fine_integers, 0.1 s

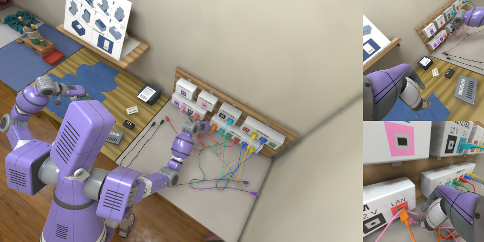R 656 -435 67, 46 18 -87, 36 -93 0, 10, tips 15 29 124, 15 65 125, 6 43 74, -10 40 66. L 459 220 264, 0 -1 -100, -82 57 -1, 15, tips 15 -25 124, 15 -68 125, 6 -43 75, -10 -40 67. Base. Camera -63 -382 1251, 51 5 -86, 27 -96 10
65577,-43460,6743,-28971,-5303,-7725,1013,1509,2890,12434,1518,6483,12529,641,4323,7395,-1000,4026,6591,45877,21964,26385,14505,-27843,107,1539,1495,-2527,12441,1508,-6802,12534,616,-4329,7456,-995,-4007,6653,0,0,0

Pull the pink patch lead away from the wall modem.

66027,-43359,5562,-28972,-5295,-7760,999,1499,2902,12433,1508,6451,12525,635,4325,7406,-998,4026,6601,45875,21966,26385,14504,-27842,107,1574,1523,-2462,12472,1559,-6833,12581,609,-4314,7449,-997,-4004,6660,-21,6,-5
